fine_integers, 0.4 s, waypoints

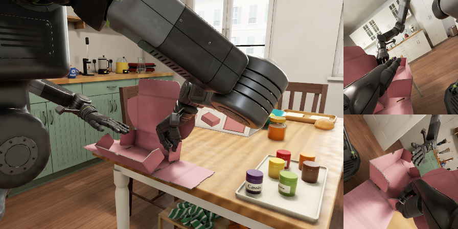R 443 -87 60, 31 0 -95, -14 99 -5, 0, tips 16 39 123, 21 52 125, 4 51 125, -13 50 121, -27 50 110. L 349 141 45, -11 -47 -88, -6 88 -46, 28, tips 56 -104 74, 27 -143 96, 5 -150 106, -17 -142 102, -40 -123 85. Base. Camera -186 -553 353, 78 58 -22, 60 -80 1
44273,-8697,5959,-2048,28156,-344,0,1580,3917,12335,2113,5244,12483,400,5132,12471,-1266,5011,12114,-2713,4956,10963,34850,14125,4533,531,-29305,7290,2796,5600,-10374,7450,2696,-14337,9627,451,-15004,10632,-1721,-14162,10170,-3957,-12272,8547,0,0,0

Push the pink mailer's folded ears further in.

43167,-8759,5035,-2002,26223,-458,0,1663,5538,11673,1987,4159,12096,468,4733,12237,-1244,4907,12064,-2792,5134,10964,34832,14130,4546,532,-29306,7285,2820,5584,-10415,7471,2697,-14377,9593,434,-15362,10242,-1753,-14376,9820,-3952,-12275,8543,-5,-5,-10
